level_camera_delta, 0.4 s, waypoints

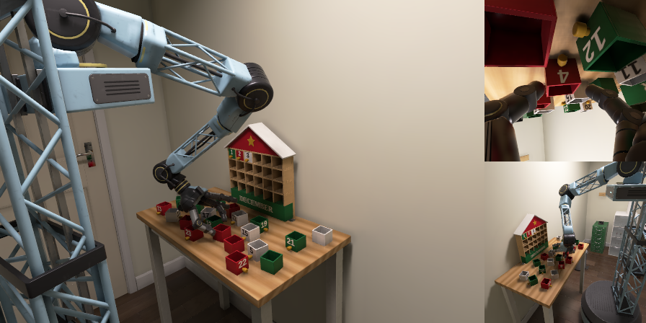R -133 504 1038, 63 75 -18, 48 -20 85, 59, tips 0 -43 176, 30 124 157, 0 40 178, -30 124 157. Camera 562, -2 25 97, 100 7 0

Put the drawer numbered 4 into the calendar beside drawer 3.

R501520500501500500501t500499500i500499500m500501500r500500500
